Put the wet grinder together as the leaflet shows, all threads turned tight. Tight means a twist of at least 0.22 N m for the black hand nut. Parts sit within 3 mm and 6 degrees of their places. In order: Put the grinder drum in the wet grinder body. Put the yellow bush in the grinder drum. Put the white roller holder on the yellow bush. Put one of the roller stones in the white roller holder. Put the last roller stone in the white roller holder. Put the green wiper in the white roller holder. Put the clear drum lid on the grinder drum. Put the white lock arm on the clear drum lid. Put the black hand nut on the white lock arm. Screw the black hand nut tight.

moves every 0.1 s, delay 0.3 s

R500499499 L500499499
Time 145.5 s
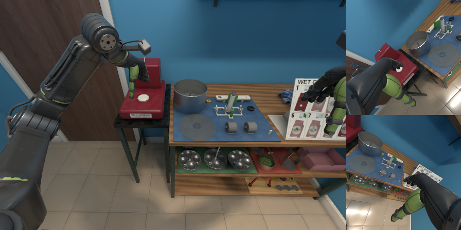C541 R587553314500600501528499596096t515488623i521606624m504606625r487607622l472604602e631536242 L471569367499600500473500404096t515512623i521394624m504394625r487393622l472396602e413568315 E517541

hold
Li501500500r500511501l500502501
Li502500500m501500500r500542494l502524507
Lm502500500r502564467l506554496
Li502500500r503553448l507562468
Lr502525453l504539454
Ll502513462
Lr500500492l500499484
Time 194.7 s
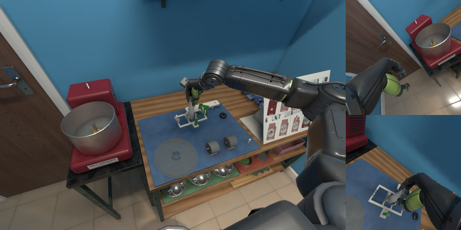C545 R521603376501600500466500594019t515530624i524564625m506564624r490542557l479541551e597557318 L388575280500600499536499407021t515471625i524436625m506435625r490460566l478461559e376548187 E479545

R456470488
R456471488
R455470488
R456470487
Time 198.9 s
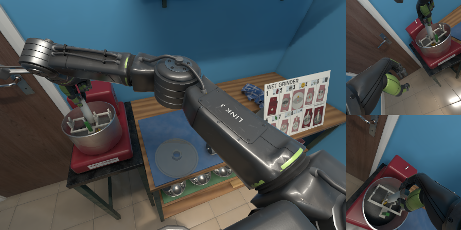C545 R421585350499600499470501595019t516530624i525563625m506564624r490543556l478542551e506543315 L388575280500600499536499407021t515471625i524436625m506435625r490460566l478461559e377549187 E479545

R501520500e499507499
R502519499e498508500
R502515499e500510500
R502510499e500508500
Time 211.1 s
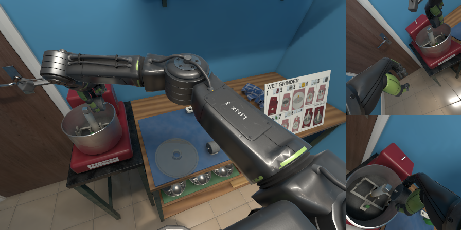C545 R433594354513599503469501595049t514515624i523578625m506579625r490543556l478541551e511545319 L388574280500600499536499407021t515471625i524436625m506435625r490460566l478461559e377549187 E479545

R501514499t503536490
R502506499
hold
R502497500
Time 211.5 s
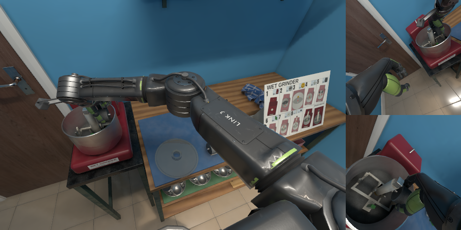C545 R433607354513599503469501595049t514515624i523578625m506579625r490543556l478541551e511554319 L388575280500600499536499407021t515471625i524436625m506435625r490460566l478461559e377549187 E479545

hold
hold
R501498499
R501499498500501500500
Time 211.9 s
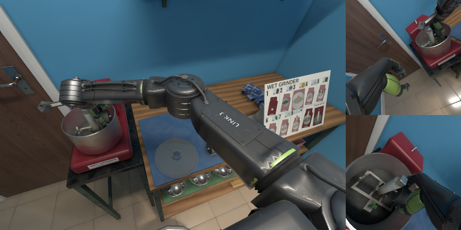C545 R433608354513599503470501595049t515515624i523578625m506579625r490543556l478541551e511554319 L388575280500600499536499407021t515471625i524436625m506435625r490460566l478461559e377549187 E479545

R501501498500502501500
R500502498500502501500
R500502498500502500500
R501503498
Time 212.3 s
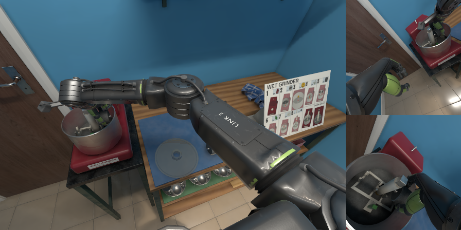C545 R433609354512599503471501596049t515515624i523578625m506579625r490543556l478541551e511555319 L388575280500600499536499407021t515471625i524436625m506435625r490460566l478461559e377549187 E479545

R501506498500501501500t504536490
R501509499
R501513499
R501516499
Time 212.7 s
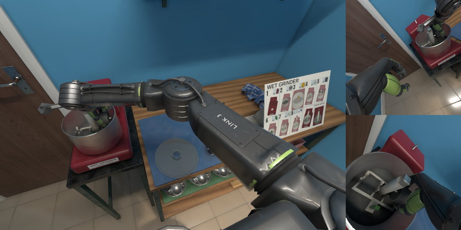C545 R432611353512599503473501596049t515515624i523578625m506579625r490543556l478541551e510556319 L388575280500600499536499407021t515471625i524436625m506435625r490460566l478461559e377549187 E479545

R501516500500498500500e497517497
R501512501500496500500 Le500499499
R501507501500496500500
R501502500501497500500
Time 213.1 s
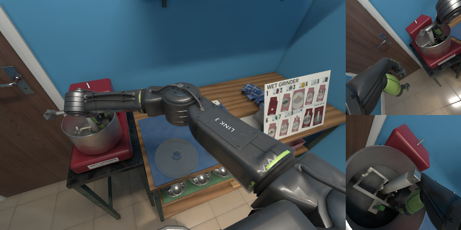C545 R432619353512599503472501596049t516515624i523578625m506578625r490543556l478541551e510562318 L388575280500600499536499407021t515471625i524436625m506435625r490460566l478461559e377548187 E479545

R501499499
hold
hold
hold
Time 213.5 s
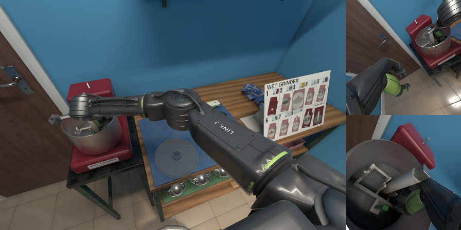C545 R432622354512599504468500595049t516515624i523578625m506578625r490543556l478541551e510564318 L388575280500600499536499407021t515471625i524436625m506435625r490460566l478461559e377549187 E479545

hold
R502497499
R504497499
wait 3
R501499500t501523495i499489498m500488497
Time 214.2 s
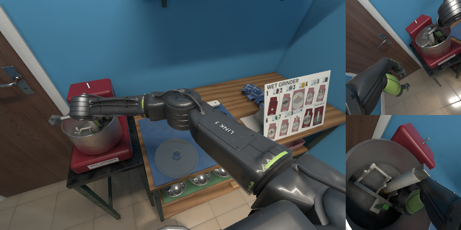C545 R432621354512599504468500595049t516515624i523578625m506578625r490543556l478541551e511564319 L388575280500600499536499407021t515471625i524436625m506435625r490460566l478461559e377549187 E479545

Rt500504500i500498500m500498500
R501498499t500498500i500502500m500502500
Rt500497500i500504500m500504500
Rt500492500i500508500m500508500r500499501l500499501
Ri500507500r500498504l501498503
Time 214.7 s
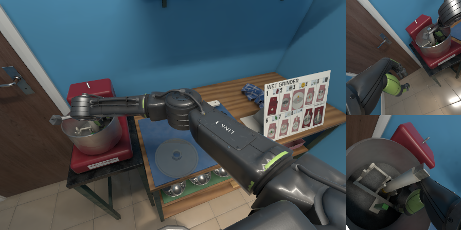C545 R432622354512599504468500595051t516513624i524579625m506579626r490543556l478541551e511564318 L388575280500600499536499407021t515471625i524436625m506435625r490460566l478461559e377549187 E479545

Rt500497500i500502500m500502500r500499504l501498505
Rr500499507
R502497499t499503500
R502492499r500499505l500500502
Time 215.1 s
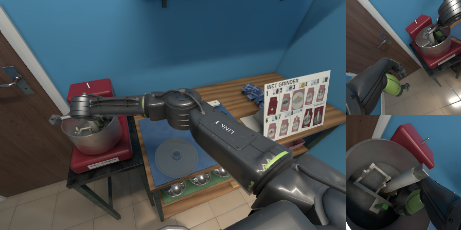C545 R432621354512599504468500595066t516506625i524587626m506586626r490541558l478540553e511564319 L388575280500600499536499407021t515471625i524436625m506435625r490460566l478461559e377549187 E479545

R502485500r500500502l500500502
R502476500t500501500r500500502l500500503
R502468499l500500503
R502464499l501500503
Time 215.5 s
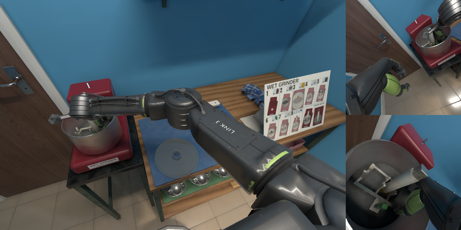C545 R432619354512599504468500595062t515508624i524585625m506585626r490540565l479539557e511562319 L388575280500600499536499407021t515471625i524436625m506435625r490460566l478461559e377549187 E479545

R502465499l500500501
R501465499e498479498
R501469499
R501478499
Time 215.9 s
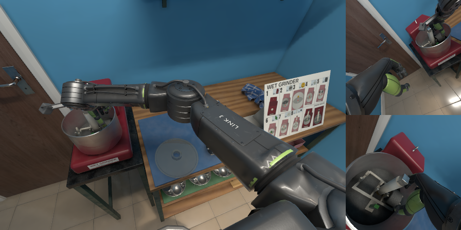C545 R432606354512599504468500595061t515509624i524585625m506585626r490540566l479539560e512555320 L388575280500600499536499407021t515471625i524436625m506435625r490460566l478461559e377549187 E479545

R501487499
R501494499
hold
hold
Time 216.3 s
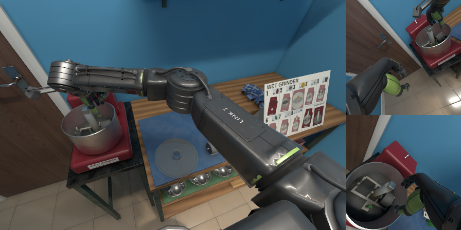C545 R432594354512599504468500595061t515509624i524585625m506585626r490540566l478539560e511549320 L388575280500600499536499407021t515471625i524436625m506435625r490460566l478461559e377549187 E479545

hold
B500497499
B501489498
B502479496
R506498502 B502470493
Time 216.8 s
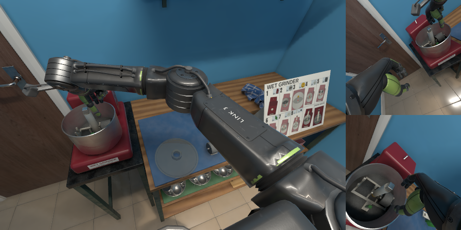C545 R432594354512599504468500595061t515509624i524585625m506585626r490540566l478539560e512549320 L388575280500600499536499407021t515471625i524436625m506435625r490460566l478461559e377549187 E479545

B502462491
B503455490
B503449489
R500499498 B503443487
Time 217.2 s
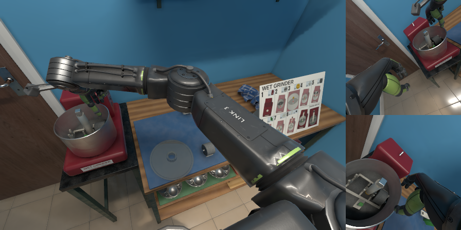C545 R434594354512599504468500595061t515509624i524585625m506585626r490540566l478539560e516549322 L389575280501600500536499407021t515471625i524436625m506435625r490460566l478461559e380550190 E479545

B503438486
B504435485
B504433485
B504432485
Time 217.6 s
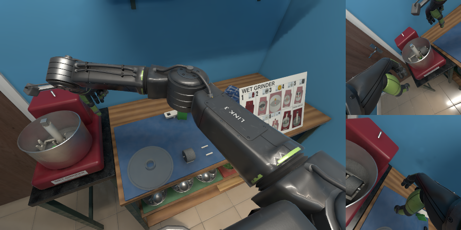C545 R433594354512599504468500595061t515509624i524585625m506585626r490540566l478539560e516549322 L389575280500600500536499407021t515471625i524436625m506435625r490460566l478461559e381549190 E479545

B504432485
B504434485
B504437485
B503440486
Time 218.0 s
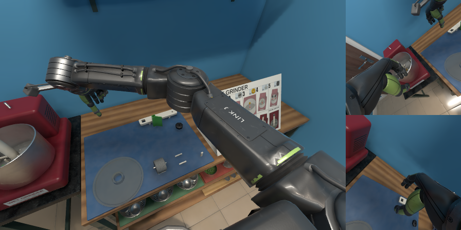C545 R432594354512599504468500595061t515509624i524585625m506585626r490540566l478539560e515549321 L388575280500600499536499407021t515471625i524436625m506435625r490460566l478461559e380549189 E479545

B503445488
B503452490
B503459491
B502467492
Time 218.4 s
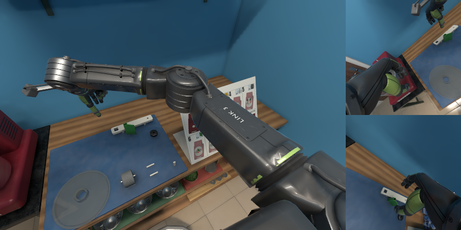C545 R432594353512599503468500595061t515509624i524585625m506585626r490540566l478539560e514549320 L388575280500600499536499407021t515471625i524436625m506435625r490460566l478461559e379548188 E479545

B502475494
B501484496
B500492498
hold
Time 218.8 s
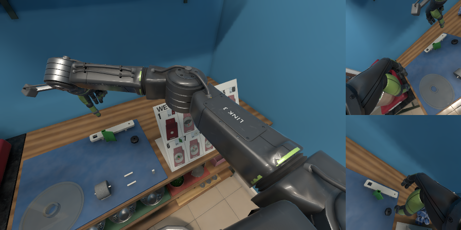C545 R432594353512599503468500595061t515509624i524585625m506585626r490540566l478539560e511549319 L388574280500600499536499407021t515471625i524436625m506435625r490460566l478461559e377548187 E479545

hold
hold
hold
hold
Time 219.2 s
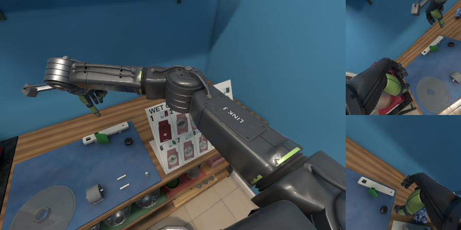C545 R432594353512599504468500595061t515509624i524585625m506585626r490540566l478539560e511549319 L388575280500600499536499407021t515471625i524436625m506435625r490460566l478461559e377548186 E479545

hold
hold
hold
R501499499
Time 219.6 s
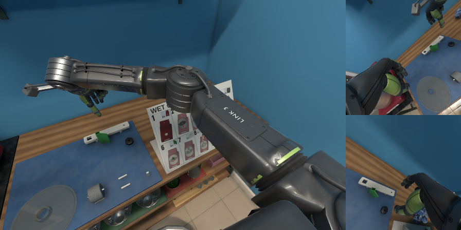C545 R432594354512599504468500595061t515509624i524585625m506585626r490540566l478539560e512549320 L388575280500600499536499407021t515471625i524436625m506435625r490460566l478461559e377549187 E479545

E512501
E537501
E571501
E603500
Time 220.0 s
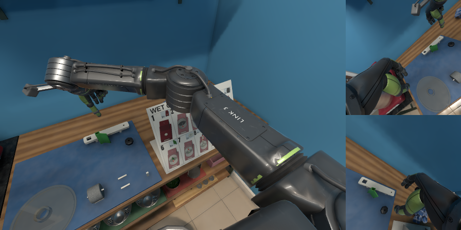C545 R433594354512599504468500595061t515509624i524585625m506585626r490540566l478539560e512549320 L388575280500600499536499407021t515471625i524436625m506435625r490460566l478461559e377549187 E479545

E627500
E638500
E636500
E621501
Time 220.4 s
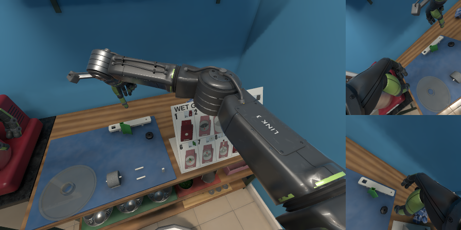C545 R475594370512599500500500600061t515509624i524585625m506585626r490540566l478539560e540549313 L410575314500600499505499400021t515471625i524436625m506435625r490460566l478461559e370549229 E498545

E593501
E557500
hold
hold
